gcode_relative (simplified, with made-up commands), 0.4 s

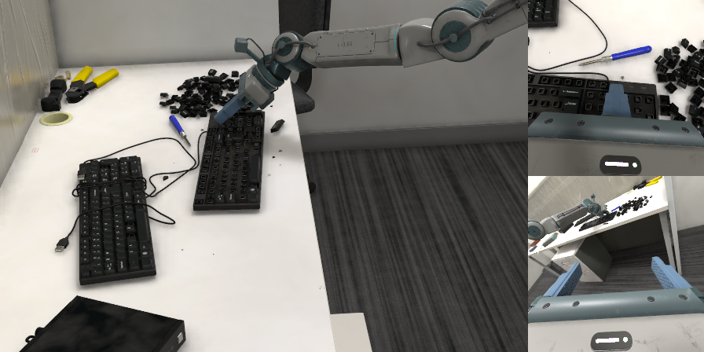R 547 -344 953, 43 85 -30, 76 -52 -39, 110. L 891 402 785, 61 42 -67, 56 -83 0, 0. Camera -179 1708 1519, 53 -71 -46, -82 -58 -4

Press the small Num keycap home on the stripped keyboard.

T1 G91 G1 X-1.0 Y-0.4 Z0.5
T2 G91 G1 X-4.2 Y-1.9 Z-3.3 A0.0 B0.3 C0.0 S0.5
